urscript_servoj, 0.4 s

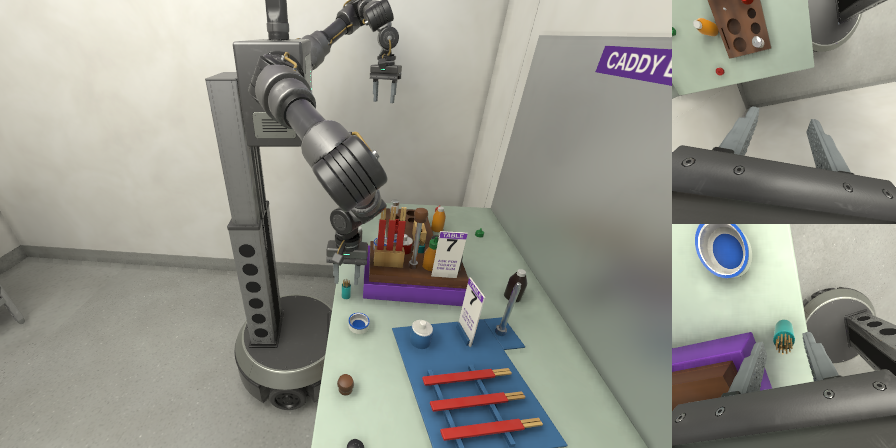R joints 64 63 -121 126 -47 -39 57, 248 -375 888, -1 0 -100, -99 11 0, 46. L joints 128 38 -105 130 -77 28 -120, 409 240 1282, 1 0 -100, -86 52 -1, 60. Torso joints 917. Base. Camera 212 -1096 1507, 1 86 -51, 100 -1 0
servoj([1.1086, 1.0950, -2.1147, 2.1918, -0.8166, -0.6826, 0.9865]) # right
rq_move(149) # right
servoj([2.2264, 0.6633, -1.8340, 2.2708, -1.3487, 0.4805, -2.0876]) # left
rq_move(116) # left
set_torso([0.917])
set_base([0.000, 0.000, 0.0000])

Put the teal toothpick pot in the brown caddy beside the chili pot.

servoj([1.0275, 1.0620, -2.1045, 2.0983, -0.7189, -0.6826, 0.9009]) # right
rq_move(148) # right
servoj([2.2260, 0.6640, -1.8343, 2.2706, -1.3488, 0.4802, -2.0884]) # left
set_base([0.000, 0.000, 0.0003])
